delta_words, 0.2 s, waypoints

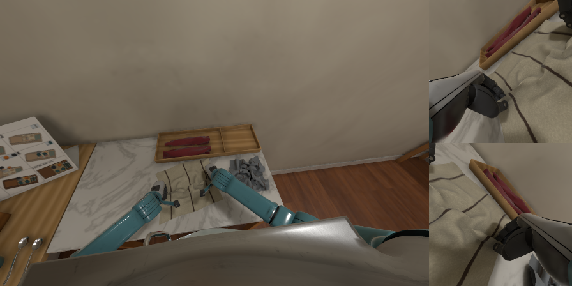R -17 688 302, 0 100 0, -35 0 94, 0, tips 16 44 121, 21 56 124, 4 57 123. L -235 689 218, 0 100 0, 32 0 -95, 1, tips 16 -42 122, 21 -57 124, 4 -59 124. Base. Camera 1542, 0 79 61, 100 0 0

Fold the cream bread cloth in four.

R right 0 open 3t500496502i500500501m500502502 L right 0 open 4t499504502i500499501m500499501 B500500500
